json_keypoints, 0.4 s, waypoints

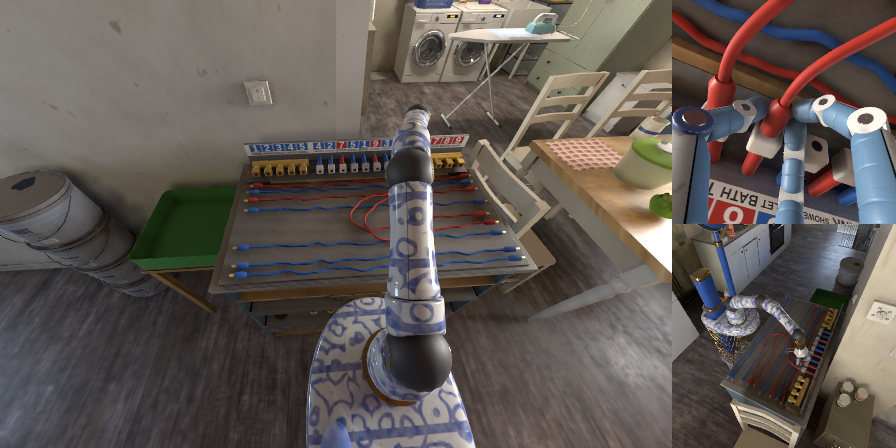R 715 -162 58, 21 -6 -98, 13 99 -4, 18, tips 0 -23 146, 16 8 143, 2 10 140. Base. Head -4 53. Camera 14 146 652, 60 -4 -80, -7 -100 0
{"arm": {"points": [689.6, -154.1, 175.3, 712.5, -180.3, 58.9, 717.4, -142.8, 57.5], "thumb": [0.0, -22.6, 145.7], "index": [16.0, 7.6, 143.1], "middle": [1.9, 10.2, 139.8]}, "base": [0.0, 0.0, 0.000], "head": [-0.070, 0.925]}

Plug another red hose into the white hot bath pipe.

{"arm": {"points": [680.9, -133.7, 205.2, 704.0, -158.7, 88.8, 708.7, -123.2, 87.6], "thumb": [0.0, -21.6, 144.7], "index": [14.7, 7.5, 142.6], "middle": [1.0, 11.2, 139.9]}, "base": [-0.4, -0.1, 0.000], "head": [-0.069, 0.921]}
